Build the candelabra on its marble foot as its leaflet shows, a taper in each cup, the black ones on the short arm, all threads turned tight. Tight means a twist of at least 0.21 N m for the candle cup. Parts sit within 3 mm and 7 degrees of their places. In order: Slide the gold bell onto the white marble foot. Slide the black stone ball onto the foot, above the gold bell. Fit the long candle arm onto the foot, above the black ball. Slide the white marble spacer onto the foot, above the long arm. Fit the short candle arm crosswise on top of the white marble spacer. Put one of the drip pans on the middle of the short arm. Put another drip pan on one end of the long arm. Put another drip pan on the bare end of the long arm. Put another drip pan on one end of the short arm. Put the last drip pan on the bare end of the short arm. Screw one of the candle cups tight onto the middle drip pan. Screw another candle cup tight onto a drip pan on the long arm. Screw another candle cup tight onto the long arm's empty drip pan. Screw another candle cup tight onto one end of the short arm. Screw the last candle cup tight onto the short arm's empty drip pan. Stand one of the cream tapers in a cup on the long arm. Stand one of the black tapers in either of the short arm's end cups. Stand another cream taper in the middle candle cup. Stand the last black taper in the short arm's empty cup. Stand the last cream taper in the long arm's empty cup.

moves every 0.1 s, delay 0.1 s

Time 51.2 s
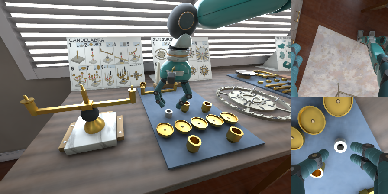C530 R523553329500600500405500531037t500472646i512527646m488527647e593472319 L386469186499600501583500556126t500575645i512426647m488426647e417431120 E466530

hold
hold
R500507501
R500514502
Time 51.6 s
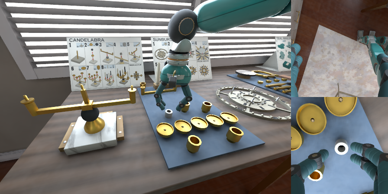C530 R523554329500600500405500530037t500472646i512527646m488527647e593473319 L386469186499600501583500556126t500575645i512426647m488426647e417431120 E466530

R500517502
R500515501
R500510500
R500503500501500499500
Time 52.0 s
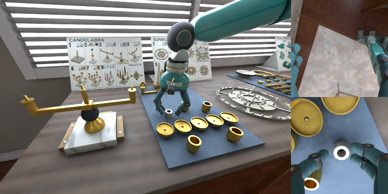C530 R523561330500600500405500530037t500472646i512527646m488527647e592477319 L386469186499600501583500556126t500575645i512426647m488426647e417431120 E466530

hold
R500500500500500500500
hold
Rt500505500i500497501m500495500
